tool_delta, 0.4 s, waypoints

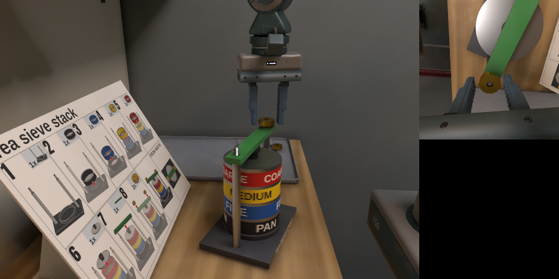R 105 189 635, 0 100 -1, -100 0 -3, 40. Base. Camera 397, -1 34 94, 100 3 0

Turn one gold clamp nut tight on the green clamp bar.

R500500500500500487460 B500500501
